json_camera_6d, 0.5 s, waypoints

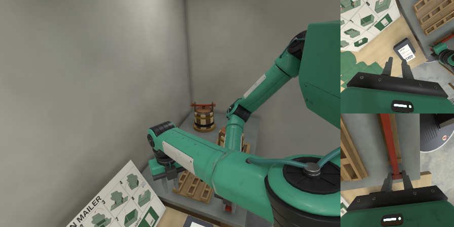R 253 412 800, 12 89 44, 89 11 -45, 27. L 3 250 628, 11 89 44, 94 -23 23, 26. Base. Camera 770, -11 -89 -44
{"right": {"position": [0.253, 0.412, 0.800], "rotation": [0.445, -0.443, 0.778, 0.888, 0.106, -0.448], "gripper": 0.027}, "left": {"position": [0.003, 0.250, 0.628], "rotation": [-0.308, -0.385, 0.870, 0.944, -0.234, 0.231], "gripper": 0.026}, "base": [0.000, 0.000, 0.000]}

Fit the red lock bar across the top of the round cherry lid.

{"right": {"position": [0.249, 0.386, 0.794], "rotation": [0.446, -0.440, 0.779, 0.888, 0.109, -0.447], "gripper": 0.017}, "left": {"position": [0.003, 0.250, 0.628], "rotation": [-0.307, -0.386, 0.870, 0.945, -0.230, 0.232], "gripper": 0.025}, "base": [0.000, 0.000, 0.000]}
